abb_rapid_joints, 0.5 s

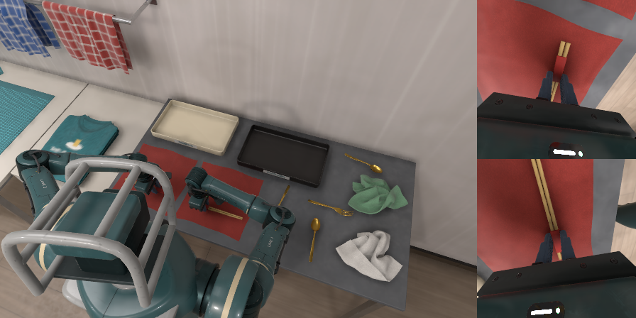R joints 60 8 -82 94 -120 95 173, 375 38 22, 0 -1 -100, -100 0 0, 16. L joints 76 62 -101 120 66 -71 -27, 381 250 28, 11 0 -99, -99 1 -11, 16. Torso joints 444. Base. Camera -62 -287 1122, 52 21 -83, 34 -94 -3
T_ROB_R: MoveAbsJ [59.8,8.4,-82.2,94.2,-119.8,95.2,172.5], vmax, fine, tool0;
T_ROB_R: g_MoveTo 16.1;
T_ROB_L: MoveAbsJ [75.9,61.9,-101.1,120.5,65.9,-70.6,-26.8], vmax, fine, tool0;
T_ROB_L: g_MoveTo 16.2;
Set_torso [444.4];
Set_base [0.0,0.0,0.0];

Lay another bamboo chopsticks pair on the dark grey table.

T_ROB_R: MoveAbsJ [57.9,7.6,-81.5,93.2,-122.1,95.5,172.6], vmax, fine, tool0;
T_ROB_R: g_MoveTo 10.3;
T_ROB_L: MoveAbsJ [74.9,61.9,-101.7,120.2,64.6,-69.6,-26.5], vmax, fine, tool0;
T_ROB_L: g_MoveTo 10.4;
Set_base [0.1,-0.1,0.0];
